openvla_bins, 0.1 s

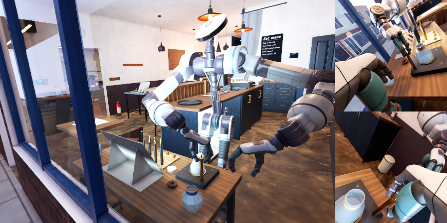R 175 249 929, 10 97 20, 97 -5 -23, 20, tips 21 37 153, 34 78 155, 9 78 154. L 337 260 786, -20 94 27, 96 24 -14, 68, tips 21 -14 153, 34 -102 155, 9 -102 154. Base. Camera 1338, -6 -97 -22

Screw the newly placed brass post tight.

128 129 128 125 88 119 43 128 128 128 128 128 128 128 128 128 128 128 128 128 128 128 146 128 128 128 128 128 128 128 128 128 128 128 128
